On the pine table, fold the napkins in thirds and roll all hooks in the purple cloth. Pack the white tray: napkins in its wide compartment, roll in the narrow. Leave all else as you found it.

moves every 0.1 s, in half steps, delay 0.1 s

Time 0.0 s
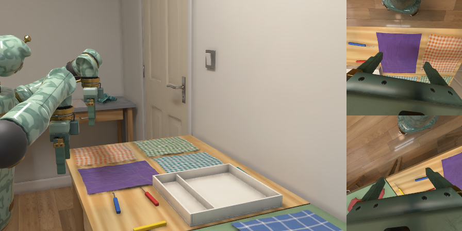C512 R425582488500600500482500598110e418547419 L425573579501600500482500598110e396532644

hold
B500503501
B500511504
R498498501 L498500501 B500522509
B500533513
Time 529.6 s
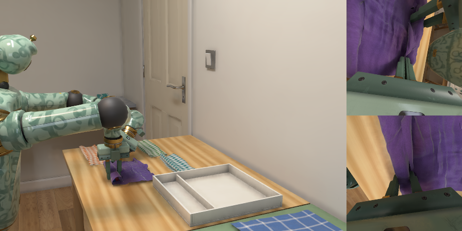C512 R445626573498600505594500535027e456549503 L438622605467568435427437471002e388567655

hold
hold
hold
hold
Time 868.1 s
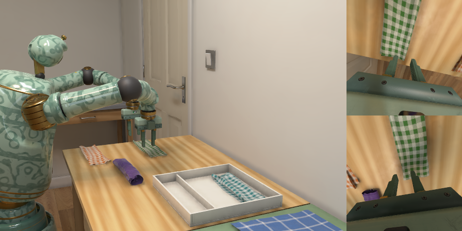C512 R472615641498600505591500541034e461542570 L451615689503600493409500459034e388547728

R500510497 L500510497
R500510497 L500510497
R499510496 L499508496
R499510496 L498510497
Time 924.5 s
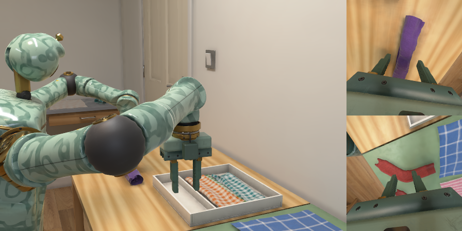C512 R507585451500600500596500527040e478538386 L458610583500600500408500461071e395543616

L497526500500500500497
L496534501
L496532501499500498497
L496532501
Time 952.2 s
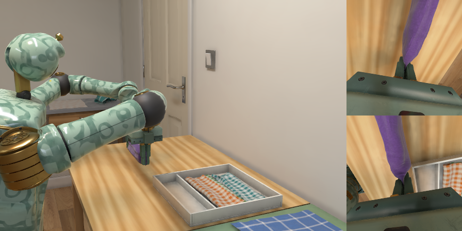C512 R479604550498600505592499540003e485542476 L459604597501600495408500461004e389543618

R546496444 L546496444
R547496440 L547496440
R549498439 L549496439
R551498438 L549498439
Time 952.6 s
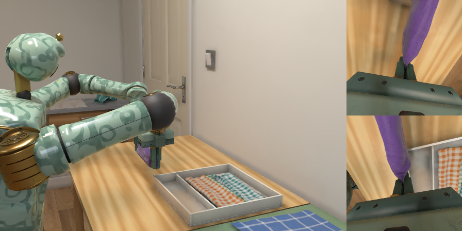C512 R489604538498600505592500540003e491541464 L469604585501600495408500461004e401542613

R549496439 L549498439e560492466
R547496440 L547498440
R547496443 L546496442
R544498446 L543498444
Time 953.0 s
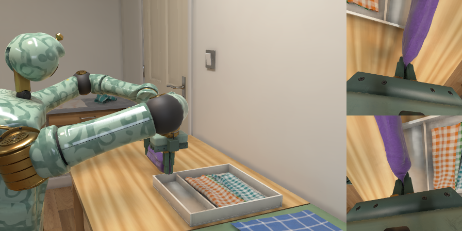C512 R499603525498600505592500540003e495540452 L479603572501600495408499461004e414541606

R541498448 L541498448
R534498453 L534498453
R531498458 L531498458
R529500462 L526498462
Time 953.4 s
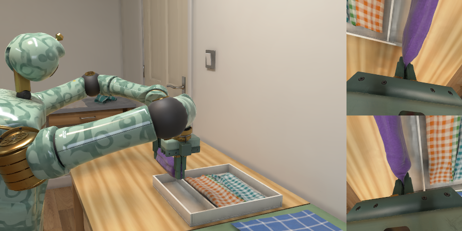C512 R507603515498600505592500540003e496540442 L487603562501600495408499461004e423541598

R526500465 L525500463
R524502466 L524502466
R524502466 L524504466
R523504467 L523504467
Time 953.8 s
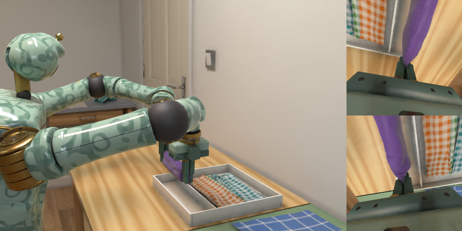C512 R513604508498600505592500540003e497540436 L493604555501600495408499461004e429542592

R521504468 L521504468
R519504472 L516504472
R516504478 L514504476
R511504484 L511504484
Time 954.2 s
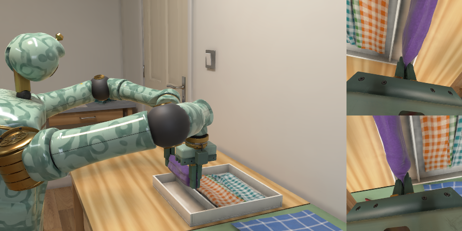C512 R517605502498600505592500540003e497541431 L497605549501600495408500461004e434543586

R506502488 L505502491
L502502496
R499500498
hold
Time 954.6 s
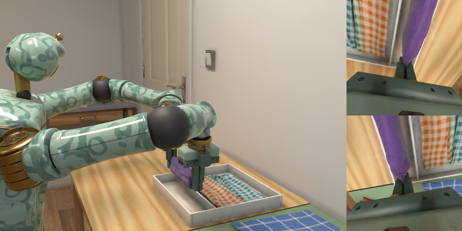C512 R518606501498600505592500540003e497542430 L498606548502600495408500461004e434544585

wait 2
L499498498
R500500500 L499500498
R497508500 L499506498
R497514500 L497514500
R497518500 L497518500
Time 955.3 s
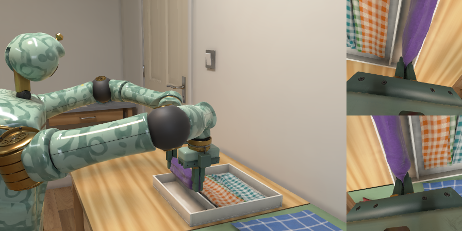C512 R518607501498600505592500540003e497543430 L498607548502600495408500461004e435545585

R497518500 L498518501
R499518498 L500518500
R499518498 L499518498
R499518498 L497518500
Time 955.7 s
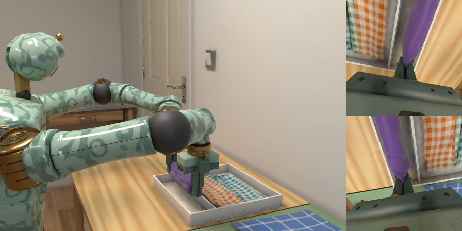C512 R518611501498600505592500540003e498545431 L498611548502600495408500461004e435547585

R497518500 L497518500
R497518500 L497518500
R497518500 L499518498
R497518500 L499518498
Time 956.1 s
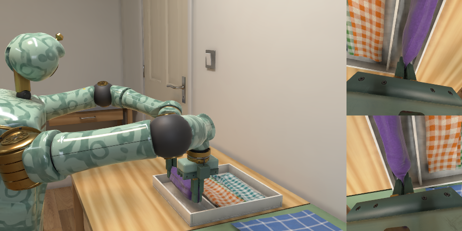C512 R518616501498600505592500540003e498547431 L498616548502600495408500461004e435550586

R498518501 L499518498
R498516501 L497518500
R497516500 L497518500
hold
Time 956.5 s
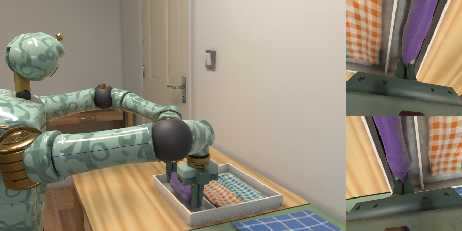C512 R517620501498600505592500540003e499549431 L498620548502600495408500461004e436552586

R499502498 L500502500
hold
hold
hold
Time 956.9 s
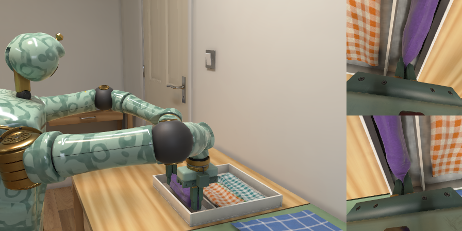C512 R517621501498600505592500540003e499550431 L498621548502600495408500461004e436552586

R500504500 L497502500
R500508500 L497508500
R497510500 L500510500
R497508500 L500508500
R497506500 L499506498
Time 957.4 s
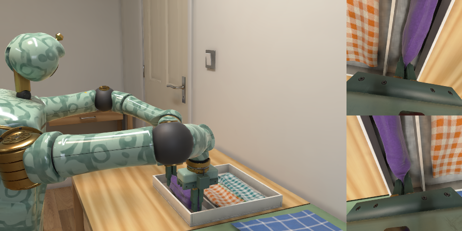C512 R517623501498600505592500540003e499551431 L498623548502600495408500461004e436554586

R500504500 L497506500
R500504500
L500502500
R497500500
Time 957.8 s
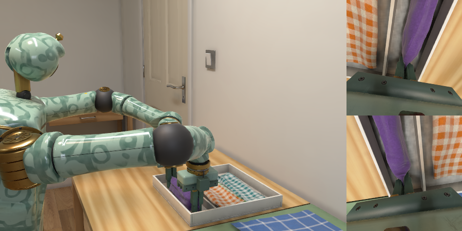C512 R518624501498600505592500540003e499551431 L498624548502600495408500461004e436554586

hold
hold
hold
hold
R500498500500500500510 L497498500500500500510
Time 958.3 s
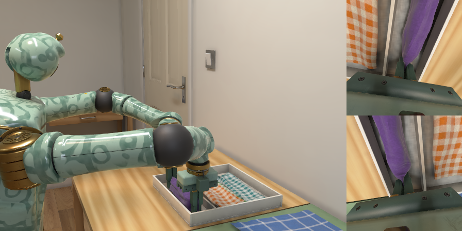C512 R517624501498600505592500540003e499551431 L498624548502600495408500461004e436554586

L497498500500500500509
hold
hold
hold
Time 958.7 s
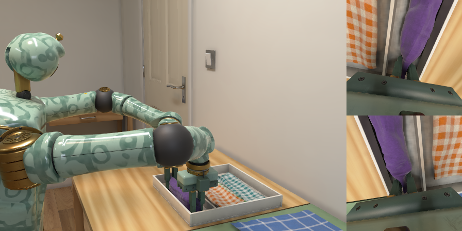C512 R517624501498600505592500540013e499551432 L498624548502600495408500461013e436554586

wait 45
R499498498500500500512 L500498500500500500512
hold
L499498498
hold
R498498501500500500513 L499498498500500497513
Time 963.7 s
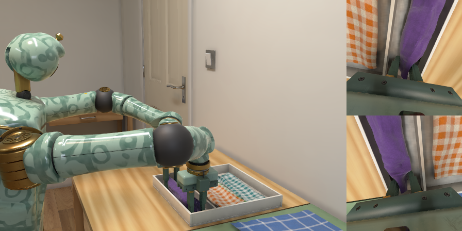C512 R517624501498600505592500540025e499551431 L498624548501600495408499461025e436554586

hold
L498498501500500500500
hold
hold
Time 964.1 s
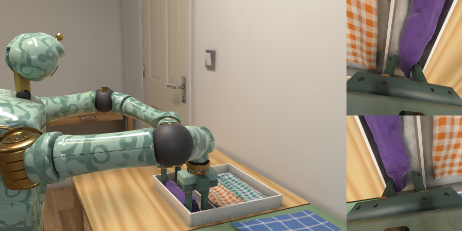C512 R517624501498600505592500540038e499551432 L498624548502600495408500461038e436554586

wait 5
R501496494 L497496502
R503492490 L493492508
R503490488 L493490511
R504490489 L495490509
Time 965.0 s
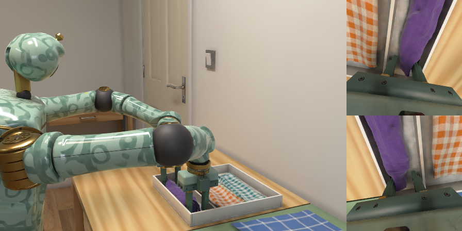C512 R518623500498600505592500540038e499551430 L497623549502600495408500461038e435553587

R504488489 L496488508
R503486490 L496486508
R502486493 L496486508
R501486494 L496486505
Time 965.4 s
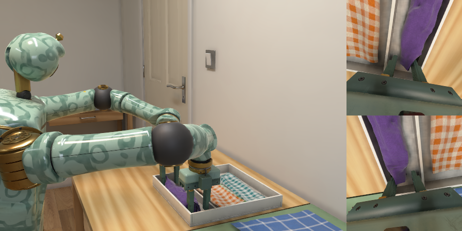C512 R519621498498600505592500540038e498549428 L496621551502600495408500461038e434552589

R502484496 L498484504
R502482496 L498482504
R500480497 L497480502
R500478497 L497478502
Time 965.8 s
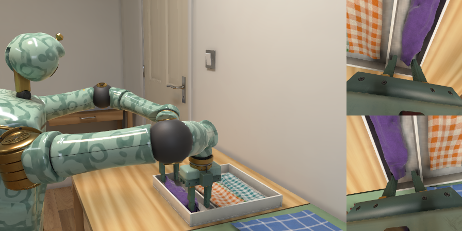C512 R519617497498600505592500540038e498548427 L496617552502600495408500461038e433550589

R500476497 L498476501
R500474497 L498474501
R500472497 L497474502
R499472496 L496472505
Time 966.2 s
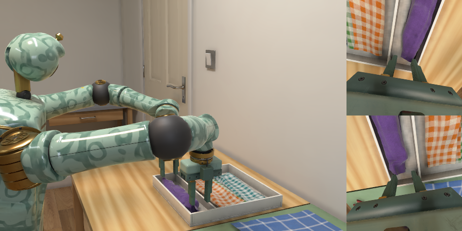C512 R519612496498600505592500540038e497545427 L496612552502600495408500461038e432547590

R498470491 L495468506
R499466486500500500504 L489464509500500500504
R498460478 L481460512
R496456472499500498508 L475458514500500500504
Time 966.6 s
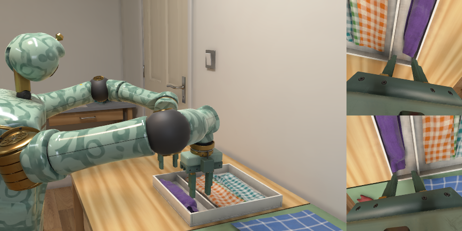C512 R519606494498600505592500540042e496541424 L494606554502600495408500461042e430542591

R495454471 L472454516
R494454469500500500503 L471454518500500500503
R495458471 L473458518
R496464472 L477462516
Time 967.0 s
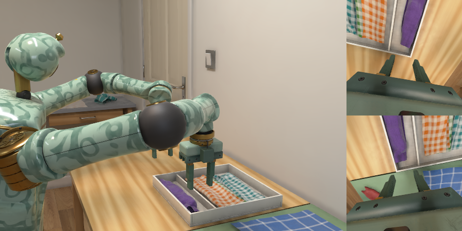C512 R518596488498600505592499540049e494537417 L488596557503600495408501461049e424537596

R496472478498500501500 L481472512
R496478485 L485480507
R497488492 L492488503
R500494497 L498492501
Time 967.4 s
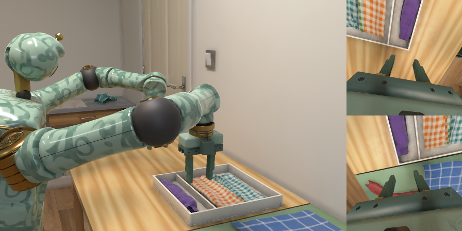C512 R518591484498600505592500540049e492535415 L485591560503600495408501461049e421534598

R500496500
L499498498
hold
hold
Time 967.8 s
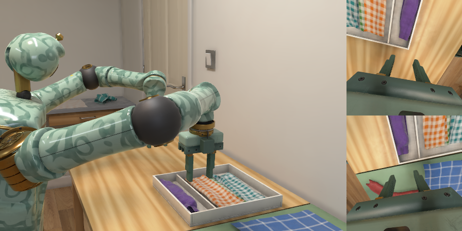C512 R518590484498600505592500540049e492535415 L485591560502600495408500461049e421534597

hold
R491490485500500500509 L482490506500500500509
R482482471500500500518 L463482511500500500518
R479476463 L453476514
R479476463500500500508 L454476513500500500508
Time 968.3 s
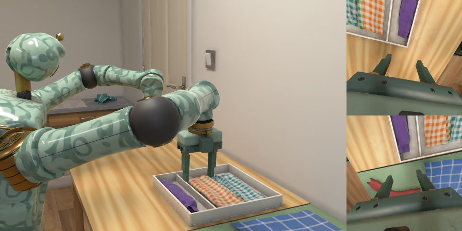C512 R516588480498600505592500540067e490534410 L480588561503600495408500461067e416532601

R479478463 L455478514
R479478463500500500508 L455478514501500502509
R479478463 L455478514
R479478463498500501509 L457478513498500501508
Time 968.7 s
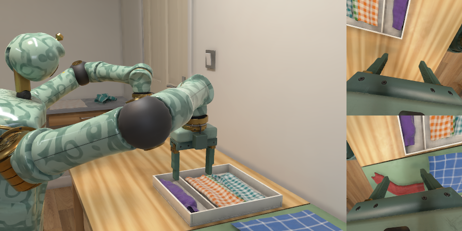C512 R511584472498600506592500540083e486533402 L471584564502600496408501461084e408530606

R480478465 L457478513
R480478465499500498508 L455478514500500500508
R479478463 L455478514
R480480468 L459478512
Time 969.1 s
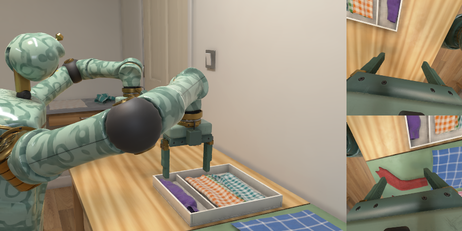C512 R507579465499600505592499540100e482533394 L462580567503600495408501461100e399529610

R487488480 L473486508
hold
hold
R500498500
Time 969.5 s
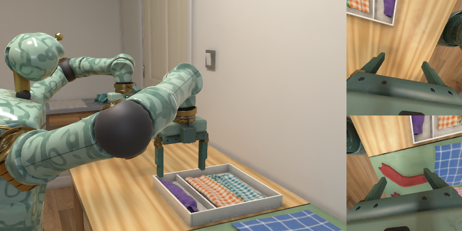C512 R505577461499600505592499540100e481533392 L457577569503600495408501461100e396528611

hold
hold
hold
hold
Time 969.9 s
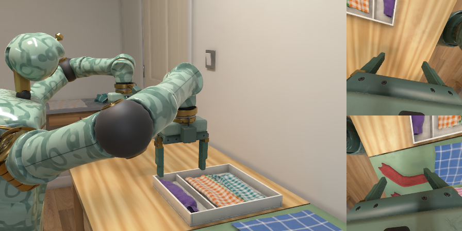C512 R505577461498600505592500540100e481533392 L457577569502600495408500461100e396528611

hold
hold
hold
hold
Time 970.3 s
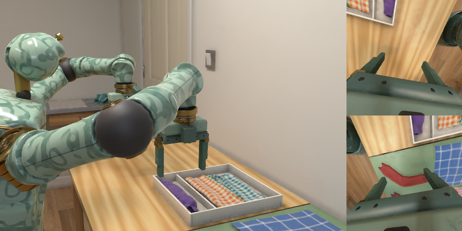C512 R505577461498600505592500540100e481533392 L457577569502600495408500461100e396528611

hold
hold
hold
hold
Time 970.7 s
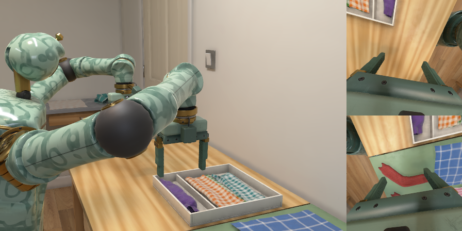C512 R505577461498600505592500540100e481533392 L457577569502600495408500461100e396528611

done
